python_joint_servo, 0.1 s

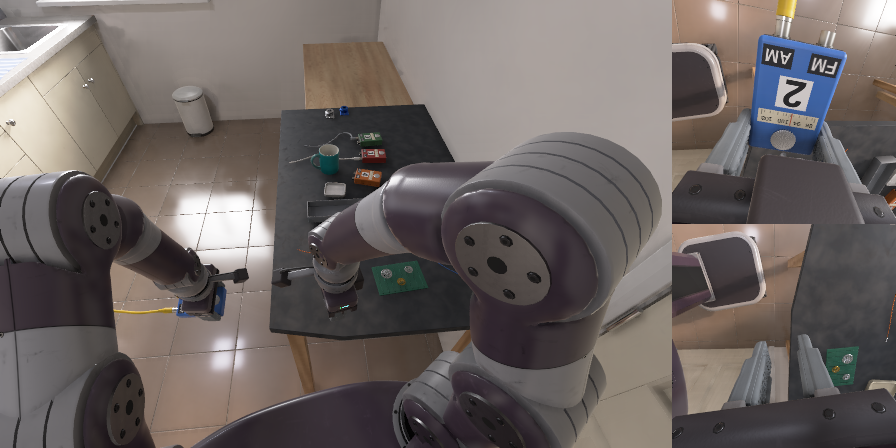R joints -25 -5 14 135 -3 32 116, 289 -90 268, 7 0 -100, 100 3 7, 30. L joints -4 23 18 121 1 5 81, 423 161 163, 23 -2 -97, 95 -22 23, 64. Torso joints 778. Base. Camera 17 -20 831, 63 -17 -75, -26 -97 0
right.servo_j([-0.432, -0.085, 0.252, 2.350, -0.053, 0.559, 2.022])
right.gripper.move(0.030)
left.servo_j([-0.077, 0.398, 0.310, 2.106, 0.018, 0.091, 1.410])
left.gripper.move(0.064)
torso.move(0.778)
base.move(0.000, 0.000, 0.000)

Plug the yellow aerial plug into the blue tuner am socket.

right.servo_j([-0.432, -0.082, 0.252, 2.352, -0.055, 0.553, 2.023])
left.servo_j([-0.054, 0.404, 0.309, 2.091, -0.042, 0.139, 1.596])
left.gripper.move(0.054)
